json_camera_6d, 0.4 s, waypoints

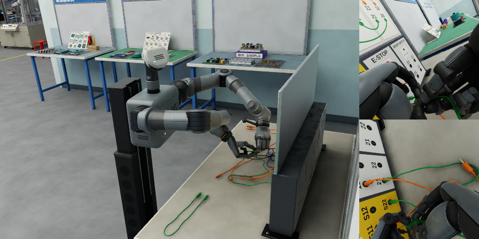R 359 154 1587, 100 8 -5, -8 100 -1, 0, tips 17 36 123, 25 59 125, 6 46 122, -13 40 61. L 381 163 1577, -8 100 4, 5 -4 100, 0, tips 18 -33 107, 25 -55 108, 6 -45 64, -14 -42 56. Base. Camera 921, -6 -92 -39
{"right": {"position": [0.359, 0.154, 1.587], "rotation": [-0.046, -0.017, -0.999, -0.084, 0.996, -0.013], "gripper": 0.000, "thumb": [0.017, 0.036, 0.123], "index": [0.025, 0.059, 0.125], "middle": [0.006, 0.046, 0.122], "ring": [-0.013, 0.040, 0.061]}, "left": {"position": [0.381, 0.163, 1.577], "rotation": [-0.995, -0.085, 0.045, 0.048, -0.040, 0.998], "gripper": 0.000, "thumb": [0.018, -0.033, 0.107], "index": [0.025, -0.055, 0.108], "middle": [0.006, -0.045, 0.064], "ring": [-0.014, -0.042, 0.056]}, "base": [0.000, 0.000, 0.000]}

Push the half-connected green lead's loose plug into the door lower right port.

{"right": {"position": [0.359, 0.154, 1.587], "rotation": [-0.045, -0.017, -0.999, -0.084, 0.996, -0.013], "gripper": 0.000, "thumb": [0.020, 0.057, 0.115], "index": [0.024, 0.045, 0.120], "middle": [0.006, 0.039, 0.119], "ring": [-0.013, 0.042, 0.057]}, "left": {"position": [0.381, 0.163, 1.576], "rotation": [-0.995, -0.084, 0.045, 0.049, -0.040, 0.998], "gripper": 0.001, "thumb": [0.019, -0.033, 0.106], "index": [0.025, -0.055, 0.108], "middle": [0.006, -0.045, 0.064], "ring": [-0.013, -0.042, 0.057]}, "base": [0.000, 0.000, 0.000]}
